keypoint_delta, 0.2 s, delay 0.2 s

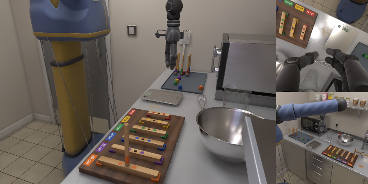R 166 256 995, 1 100 -3, 2 3 100, 21, tips 0 -22 176, 15 21 178, -15 21 178. Base. Camera 498, 0 38 93, 100 0 0

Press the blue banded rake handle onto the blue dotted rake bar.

R541499596499499503499499503t500500501i500499500m500499500
